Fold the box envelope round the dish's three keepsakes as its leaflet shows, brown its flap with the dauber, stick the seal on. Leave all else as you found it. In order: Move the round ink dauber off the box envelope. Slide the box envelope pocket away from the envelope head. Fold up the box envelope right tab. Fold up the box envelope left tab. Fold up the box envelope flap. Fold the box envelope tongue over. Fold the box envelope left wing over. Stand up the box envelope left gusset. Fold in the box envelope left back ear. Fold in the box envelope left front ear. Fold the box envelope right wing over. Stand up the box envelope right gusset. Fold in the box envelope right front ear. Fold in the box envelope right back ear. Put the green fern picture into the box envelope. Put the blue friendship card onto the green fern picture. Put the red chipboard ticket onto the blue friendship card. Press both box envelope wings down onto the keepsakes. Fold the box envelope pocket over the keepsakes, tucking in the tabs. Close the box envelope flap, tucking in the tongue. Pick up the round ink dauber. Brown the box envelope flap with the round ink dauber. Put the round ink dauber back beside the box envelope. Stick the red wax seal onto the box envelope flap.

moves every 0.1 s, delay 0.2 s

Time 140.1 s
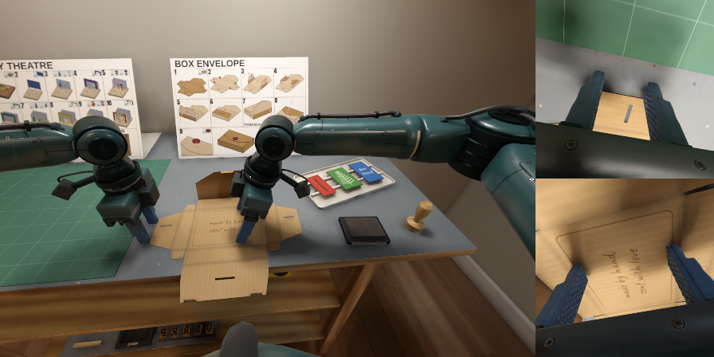C538 R486594328467594497507499400080e578537314 L438594325502600500493500600040e382525277 E494538

L499502501499500506500
L499503501499500506500e507493507
L502502501500500502500
L504502501501500497500
L505501501501500491500
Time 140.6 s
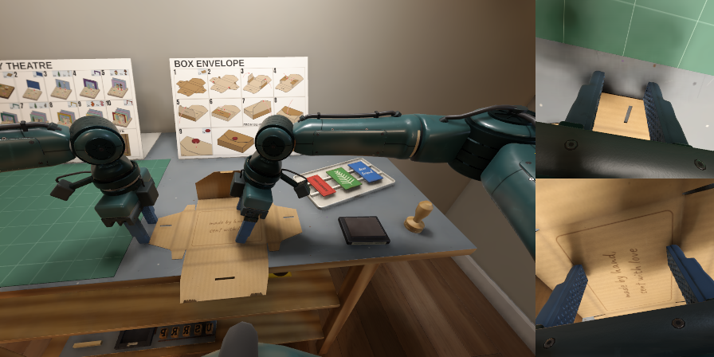C538 R486593328466594497508499400080e578537314 L438594325501600500493500600040e382525277 E494538

L505499501501500488500
L506496501501500491500
L506491501
L508488501
L510488502500501500500
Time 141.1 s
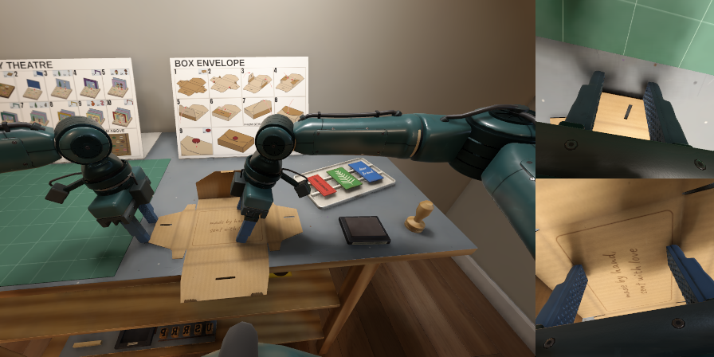C538 R486593328467594497508499400080e578536314 L438593325512599501492500600040e379527273 E494538

L514488502500501503500
L519489502499500508500
L523493503498500511500e527481526
L523498503499500512500
L515507502
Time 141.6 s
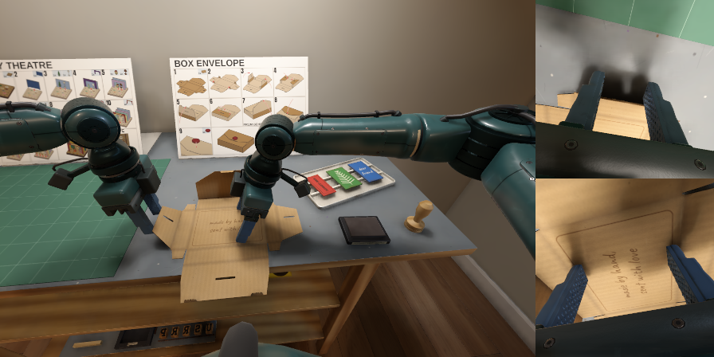C538 R486593328467594497508499400080e578536314 L444587325506600501493500600040e384522278 E494538

L505516501500500502500
L497520501
L495518500
L499512501
L504505501
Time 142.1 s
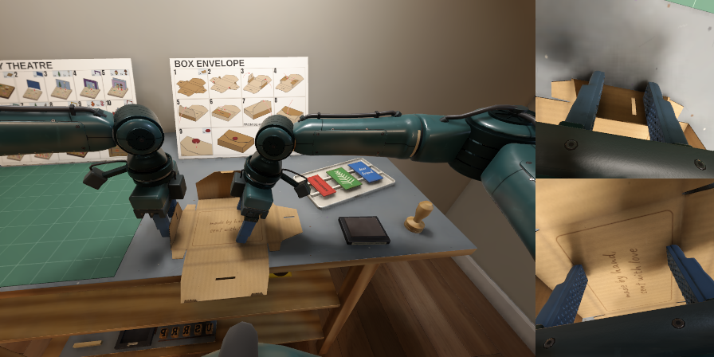C538 R486594328467594497508499400080e578537314 L450591326494600500492499600040e392520286 E494538

L505499501
L504496501
L506492501
L509490502500501497500
L514491502500501493500
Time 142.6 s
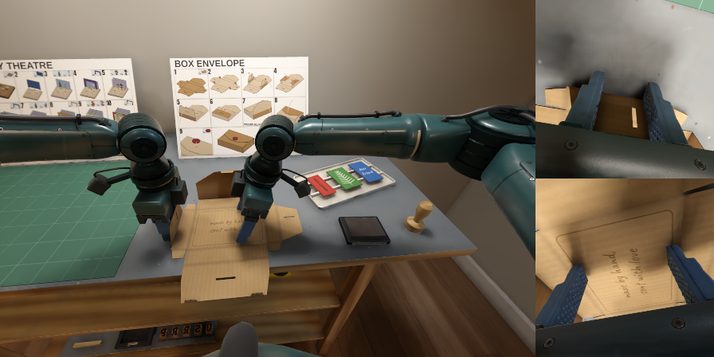C538 R486594328467594497508499400080e578536314 L450593326494600500492499600040e392521287 E494538

L519494502501500491500
L523497503500500491500e503500503
L524499503500501492500e507500506
L523501503501501495500
L520505502500500497500
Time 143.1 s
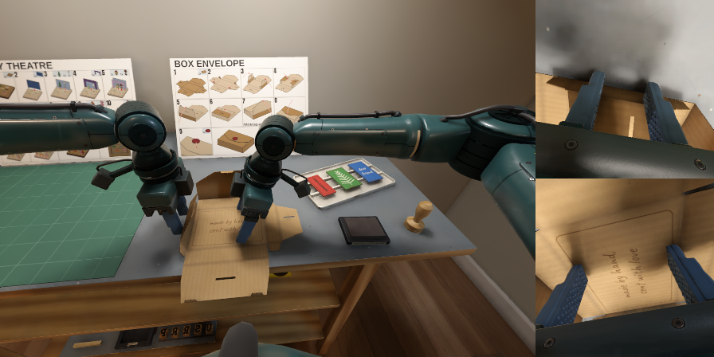C538 R486594328467594497508499400080e578537314 L457589326504600501492500600040e393521287 E494538

L512509502500500498500
L506512502
L503510501
L503509501
L502509501
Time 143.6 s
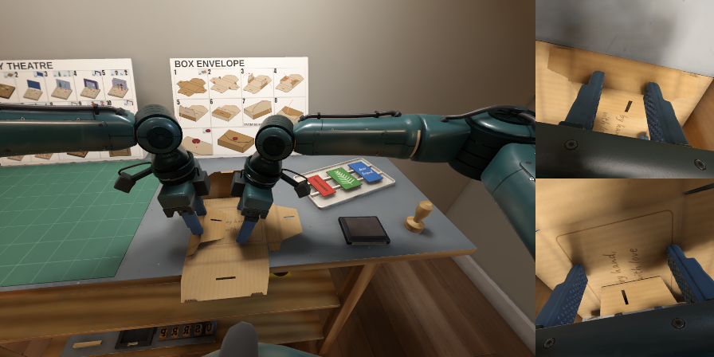C538 R486594329467594497508500400080e578537315 L465591327510600501493500600041e396522291 E494538

hold
hold
R500509500
hold
hold
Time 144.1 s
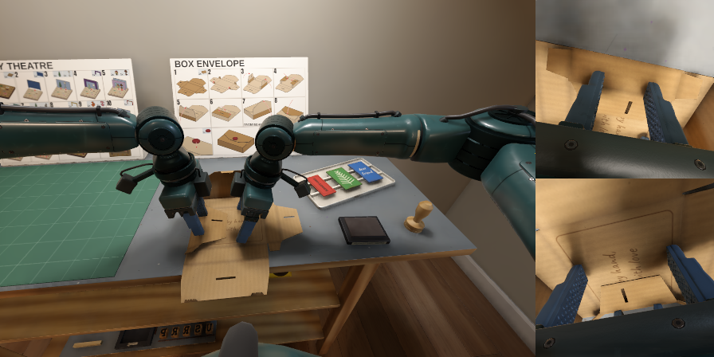C538 R486594329467594497508500400080e578537315 L465591327510600501493500600041e396522291 E494538

hold
hold
hold
hold
hold
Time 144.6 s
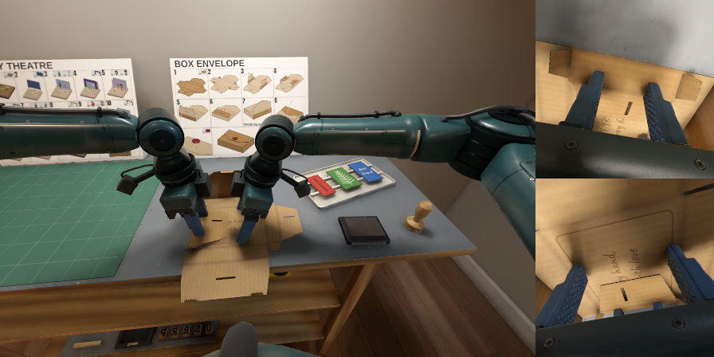C538 R486594329467594497508500400080e578537315 L466592327510599501493500600041e397522291 E494538

hold
hold
hold
hold
hold
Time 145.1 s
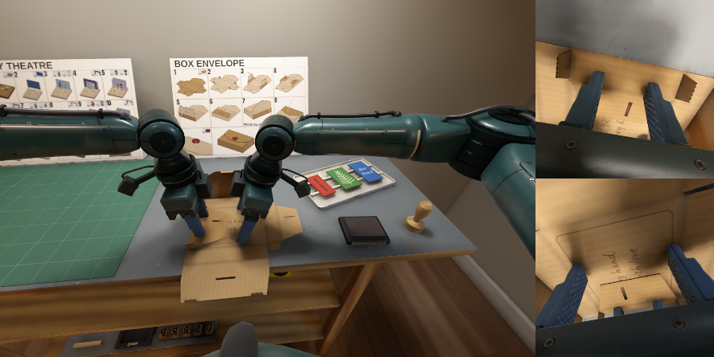C538 R486593329467594497508499400080e578537315 L466592327510599501493500600040e397523291 E494538

L495494500500499500500
L490485499
L482484499500499502500
L476488499500499504500e491491488
L474493498499500507500
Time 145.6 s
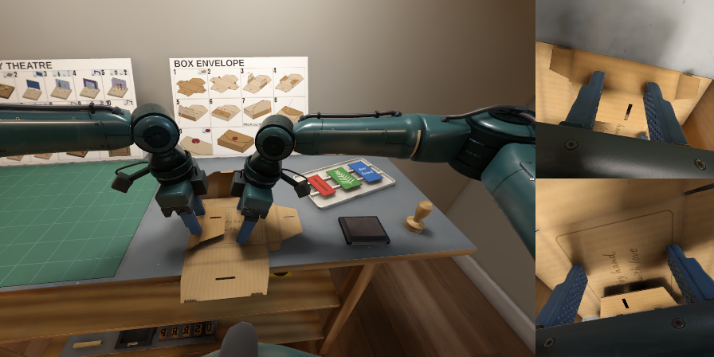C538 R486593328467594497508499400080e578536314 L464589327510599501492500600040e395522289 E494538

L477497499499503508488
L483501506499515505500
L491504513500529502500
L494505516500535501500e503507506
L495504517500536500500e504505506
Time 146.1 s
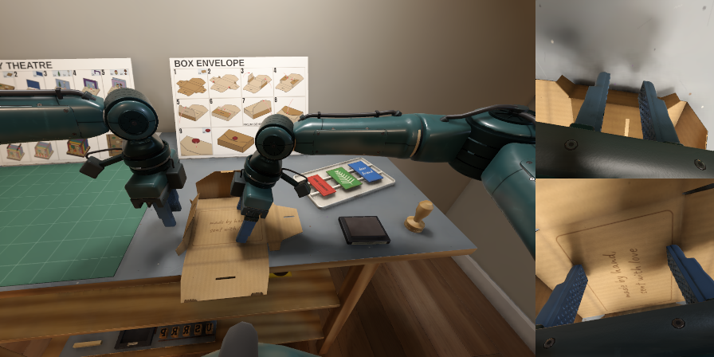C538 R486593329467594497508499400080e578536314 L452585327500600500502500600028e391519285 E494538

L495504517500536500500e503505505
L495505516500536500500e503507505
L494506518500537500500e504508506
L494506520500537500500e505508507
L495506517500536500500e504508506
